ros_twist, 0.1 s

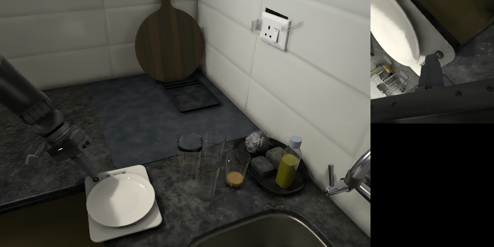R 279 -370 897, -36 -45 -82, 53 62 -57, 0. Camera -364 -365 1488, 75 -32 -58, -38 -92 1

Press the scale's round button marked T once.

twist: {linear: {x: 0.001, y: 0.003, z: -0.040}, angular: {x: 0.00, y: 0.00, z: 0.00}}
gripper: {position: 0.000}
